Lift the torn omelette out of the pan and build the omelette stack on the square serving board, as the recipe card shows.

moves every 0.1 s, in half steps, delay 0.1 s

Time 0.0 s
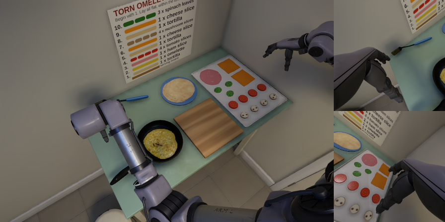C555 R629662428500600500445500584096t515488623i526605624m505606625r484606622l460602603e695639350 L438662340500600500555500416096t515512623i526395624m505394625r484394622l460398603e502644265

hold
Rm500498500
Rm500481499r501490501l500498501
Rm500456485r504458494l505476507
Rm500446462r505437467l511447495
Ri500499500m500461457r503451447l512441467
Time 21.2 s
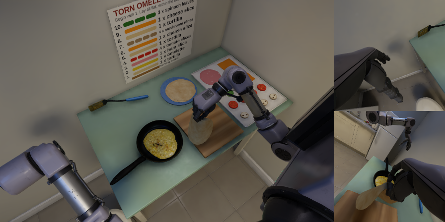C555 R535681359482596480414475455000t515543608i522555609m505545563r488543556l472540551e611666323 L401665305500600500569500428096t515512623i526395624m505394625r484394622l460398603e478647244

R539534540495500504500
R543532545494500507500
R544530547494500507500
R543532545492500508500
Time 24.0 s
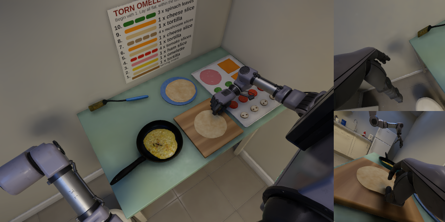C555 R563714388466587464421453462010t516529608i522564609m505544574r489540565l473538559e637654355 L401665305500600500569500428096t515512623i526395624m505394625r484394622l460398603e478647244

hold
hold
R516490517503500497500 L503522516503502503500t500497501i500503501m500503500r500504500l501502501
R531476532508500492500 L503546533508504508500t500494501i499507501m500507500r501507500l501505503
R530456531515500485500 L507568551513506510500t500491501i499509501m500510500r501509500l501507503
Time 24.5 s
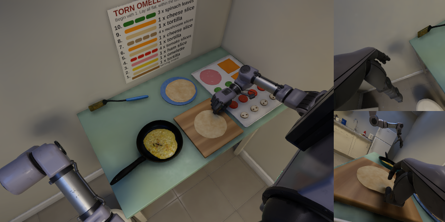C555 R565712390467588465420455461010t516529608i522564609m505543574r489540566l473538559e638654355 L401668307499600502569502427096t515510624i526397625m505396625r484396622l461400604e479648244

R512444508522502480500 L505580559516508513500t500490500i499509500m500510500r501510500l501506503
R487442471523510484500 L504586561515510515500t500490500i499509500m500510500r501510500l501506503
R470446439520518491500 L506584560515508515500t500489500i499510500m500511500r501510500l501506503
R458454416513524501500 L506568550514506513500t500489500i499510500m500511500r501510500l502508502
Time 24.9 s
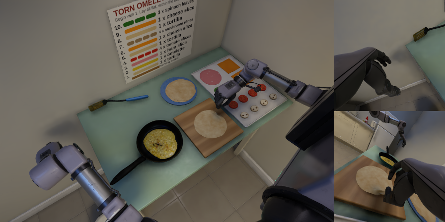C555 R566701390477595481413471460010t516528608i522564609m505543574r489540566l473538559e649649355 L402685320490599513563516424073t515497624i524410626m505409625r485409622l462408608e487652250

R451462410508526508500 L502548536511504511500t500489500i499510500m500511500r501510500l502509501
R458474422504522509500 L499524518t500489500i499510500m500510500r501511500l502508500
R471482447503516507500 Lt500490500i499510500m500505500r501510500l502507499
R485490474 Lt500498500i500505500m500505500r500505500l502508499
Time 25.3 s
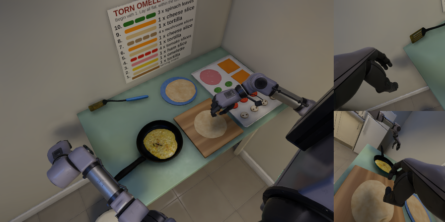C555 R557694373471595491408470473010t516528608i522564609m505543574r489540566l473538559e654653337 L402693327485597519560524424045t515483624i523423626m505423625r487423622l465420610e491654255

R494498492501502502500 Lt500498500i500503500m500504500r500503500l501503500
L501500502i500503500m500501500l501503500
R500500500 Lt500489498i499507498m500502499
Lt500498500i500500499m500501500 B500499499
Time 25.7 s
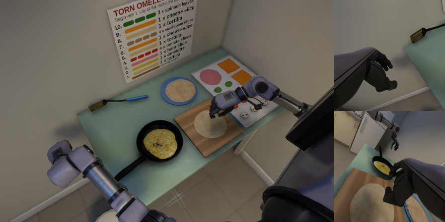C555 R556693371470595492408469475010t516528608i522564609m505543574r489540566l473538559e653655332 L402693327485597519560524424034t515478624i523430625m505426625r487427622l466426609e491654255

Li500498500 B502495491
B505486477
B508476460
B511467446
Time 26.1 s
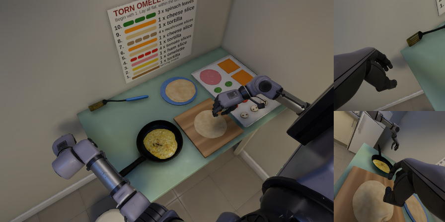C555 R561693375470595493407469479010t516528608i522564609m505543574r489540566l473538559e656655332 L406693337486597519557524421035t515478624i523428625m505427625r487428622l466427609e492654260

L503502503 B512461436
B513458431
B513459431
B512461435
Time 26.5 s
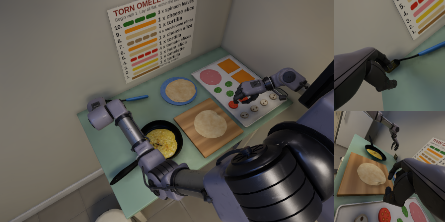C555 R591693392469595499405469497010t516528608i522564609m505543574r489540566l473538559e674655331 L431693385490597522541524412035t515478624i523428625m505427625r487428622l466427609e499654290

B510466443
B508474456
B505484473
B502494490
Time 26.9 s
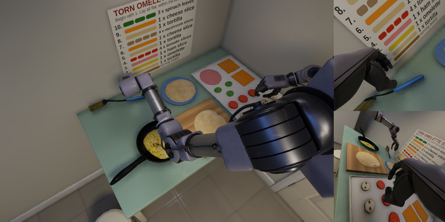C555 R617693402469595504406469512010t516528608i522564609m505543574r489540566l473538559e692655327 L459693420494597523527524407035t515478624i523428625m505427625r487428622l466427609e513654319

hold
hold
hold
hold
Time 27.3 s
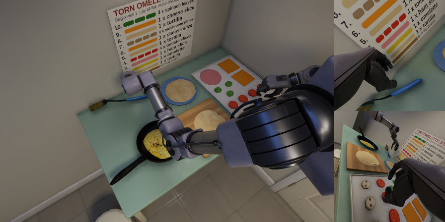C555 R617693401469595504406469512010t516528608i522564609m505543574r489540566l473538559e692655327 L458693419494597523526524407035t515478624i523428625m505427625r487428622l466427609e513654319

hold
L500504500
L497528497
L492556497
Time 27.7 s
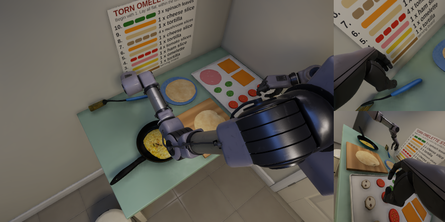C555 R617693401469595504406469512010t516528608i522564609m505543574r489540566l473538559e692655327 L458694420494597523526524407035t515478624i523428625m505427625r487428622l466427609e513654319

L491576495
L492576497
L495568498
L498552501
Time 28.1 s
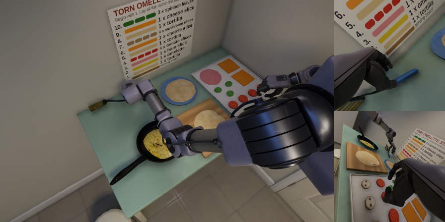C555 R617693401469595504406469512010t516528608i522564609m505543574r489540566l473538559e692655327 L456710419494597523526524407035t515478624i523428625m505427625r487428622l466427609e513653321

L500536500
L502526499
L502514499
hold
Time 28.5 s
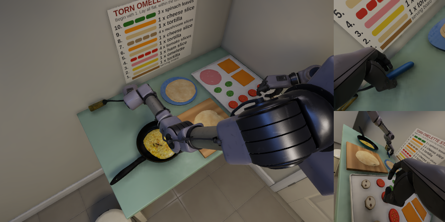C555 R617693401469595504406469512010t516528608i522564609m505543574r489540566l473538559e692655327 L457717419494597523526524407035t515478624i523428625m505427625r487428622l466427609e513652324

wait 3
Lt500496500i500503500m500503500r500504500l501503500
Lt500495500i500504500m500505500r500505500l501504500
Lt500495500i500505500m500505500r500505500l501505500
Lt500496500i500505500m500505500r500505500l501505500
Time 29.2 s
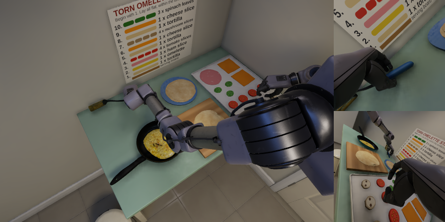C555 R617693401469595504406469512010t516528608i522564609m505543574r489540566l473538559e692655327 L457717419494597523526524407030t515475624i522431625m505430625r487431622l467429609e513652324

Lt500496500i500505500m500505500r500505500l501505500
Lt500496500i500505500m500505500r500505500l501505500
Lt500496500i500505500m500505500r500505500l501506500
Lt500496500i500505500m500505500r500505500l501506500
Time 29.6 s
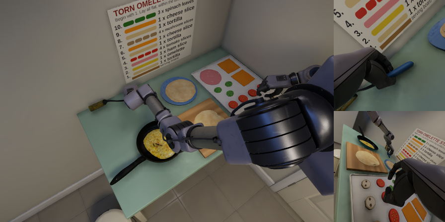C555 R617693401469595504406469512010t516528608i522564609m505543574r489540566l473538559e692655327 L457717419494597523526524407018t515470624i522437625m505437625r488437622l468436609e513652324

Lt500496500i500505500m500505500r500505500l501506500
Lt499500500i500505500m500505500r500506500l501506500
Lt500495498i500502499m500501499r500501499
Lt501483494i500506497m500503498r500503499
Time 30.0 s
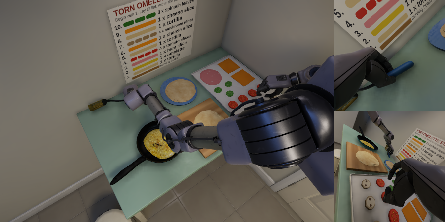C555 R617693401469595504406469512010t516528608i522564609m505543574r489540566l473538559e692655327 L456717419494597523526524407012t515469625i521442626m505442626r488443622l470443610e513652324

Lt503472489i499511495m500504497r500503499
Lt503471488i499514494m500507497r500503499
Lt503473489r500504498
Li499515494l500502499
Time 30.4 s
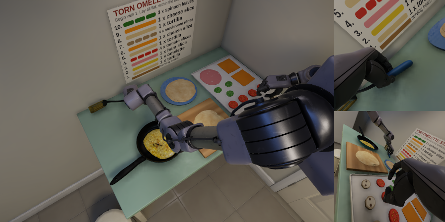C555 R617693401469595504406469512010t516528608i522564609m505543574r489540566l473538559e692655327 L456717419494597523526524407009t515466624i521442625m505442625r488443622l470445610e513652324

hold
Lr500503499
hold
L499486498
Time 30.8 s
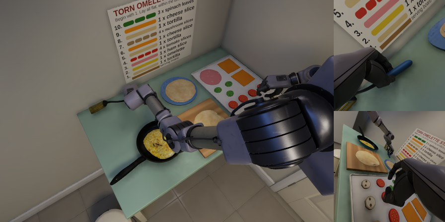C555 R617693401469595504406469512010t516528608i522564609m505543574r489540566l473538559e692655327 L457717419494597523526524407008t515466624i521442625m505442625r488443621l471447609e513652324

L498460496502498495500
L497430493503496488500
L496410486504496479500
L497398482505494472500
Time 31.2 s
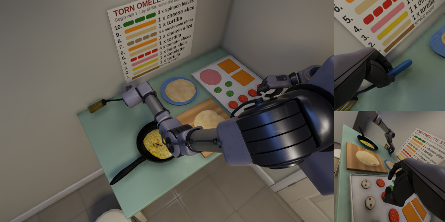C555 R617693401469595504406469512010t516528608i522564609m505543574r489540566l473538559e692655327 L456709418497597524529524407008t515466624i521442625m505442625r488443622l471447609e512653320

L497394477507492466500
L499398477509490464500
L498402475509492464500
L497412477507492465500
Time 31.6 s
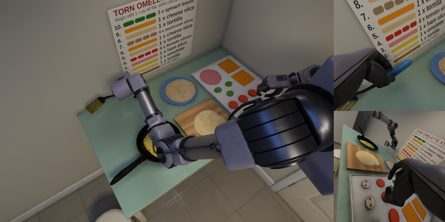C555 R617693401469595504406469512010t516528608i522564609m505543574r489540566l473538559e692655327 L457687414517594530540521411008t515466624i521442625m505442625r488443622l471447609e504652311

L497420477507492465500
L499430477509492464500
L498438475508490462500l499500500
L498448475509490464500
